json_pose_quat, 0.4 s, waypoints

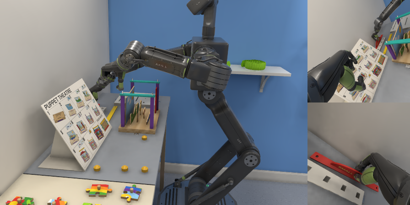R 672 -36 845, 0 0 -100, 100 1 0, 1, tips 15 37 124, 24 53 126, 6 54 125, -10 41 63, -21 39 57. L 423 407 1101, 20 -17 -96, -73 63 -26, 26, tips 16 -18 107, 16 -76 108, 6 -43 74, -10 -40 66, -21 -39 59. Base. Camera 148 1484 1413, 9 -94 -32, -99 -11 2
{"right": {"position": [0.672, -0.036, 0.845], "rotation": [0.002, 0.703, 0.711, 0.001], "gripper": 0.001, "thumb": [0.015, 0.037, 0.124], "index": [0.024, 0.053, 0.126], "middle": [0.006, 0.054, 0.125], "ring": [-0.010, 0.041, 0.063], "little": [-0.021, 0.039, 0.057]}, "left": {"position": [0.423, 0.407, 1.101], "rotation": [0.057, -0.415, 0.900, -0.120], "gripper": 0.026, "thumb": [0.016, -0.018, 0.107], "index": [0.016, -0.076, 0.108], "middle": [0.006, -0.043, 0.074], "ring": [-0.010, -0.040, 0.066], "little": [-0.021, -0.039, 0.059]}, "base": [0.000, 0.000, 0.000]}

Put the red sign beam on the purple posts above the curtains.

{"right": {"position": [0.671, -0.036, 0.847], "rotation": [-0.002, 0.700, 0.714, 0.001], "thumb": [0.016, 0.045, 0.122], "index": [0.023, 0.047, 0.125], "middle": [0.006, 0.052, 0.124], "ring": [-0.010, 0.041, 0.059], "little": [-0.021, 0.040, 0.053]}, "left": {"rotation": [0.059, -0.413, 0.901, -0.121], "thumb": [0.016, -0.018, 0.106], "index": [0.017, -0.076, 0.107], "middle": [0.006, -0.044, 0.074], "ring": [-0.010, -0.040, 0.065], "little": [-0.021, -0.039, 0.060]}, "base": [-0.001, 0.001, 0.000]}
